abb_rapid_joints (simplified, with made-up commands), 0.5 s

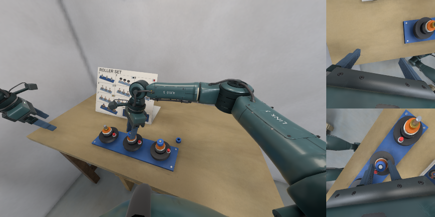R joints 89 10 -92 81 -77 73 -45, 448 79 106, -14 32 -94, 92 39 0, 39. L joints 109 66 -114 74 -67 71 -44, 537 438 147, 23 -25 -94, -74 -68 0, 110. Torso joints 329. Base. Camera 115 -14 489, 78 -12 -61, -16 -99 0
T_ROB_R: MoveAbsJ [88.6,10.0,-92.1,80.6,-76.9,72.9,-44.7], v10, fine, tool0;
T_ROB_R: g_MoveTo 38.6;
T_ROB_L: MoveAbsJ [108.6,65.8,-113.7,74.2,-67.4,70.8,-43.7], v10, fine, tool0;
T_ROB_L: g_MoveTo 109.9;
Set_torso [328.7];
Set_base [0.0,0.0,0.0];

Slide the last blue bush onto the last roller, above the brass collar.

T_ROB_R: MoveAbsJ [89.9,12.5,-90.7,82.7,-75.5,74.4,-45.3], v20, fine, tool0;
T_ROB_R: g_MoveTo 40.1;
T_ROB_L: MoveAbsJ [108.6,65.7,-113.7,74.3,-67.5,70.8,-43.6], v10, fine, tool0;
Set_base [0.0,0.1,0.0];
